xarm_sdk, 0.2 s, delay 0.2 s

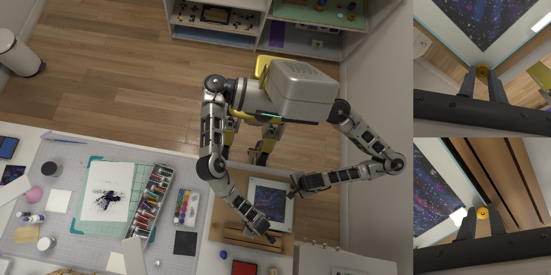R 499 30 46, 1 1 -100, 94 -33 0, 23. L 301 219 47, -1 1 -100, -84 -55 0, 23. Base. Camera 485 -182 1145, -30 -4 -95, -19 98 1
right.set_servo_cartesian([498.8, 30.3, 46.4, 179.8, -0.4, 70.5])
right.set_gripper_position(175)
left.set_servo_cartesian([300.6, 219.3, 46.7, -180.0, 0.6, -56.9])
left.set_gripper_position(174)
base.move(0.0, 0.0, 0.0)

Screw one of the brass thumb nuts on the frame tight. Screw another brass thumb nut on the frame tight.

right.set_servo_cartesian([498.8, 29.3, 45.4, 179.8, -0.4, 70.4])
right.set_gripper_position(291)
left.set_servo_cartesian([299.5, 217.4, 46.7, -180.3, 0.2, -56.9])
left.set_gripper_position(252)
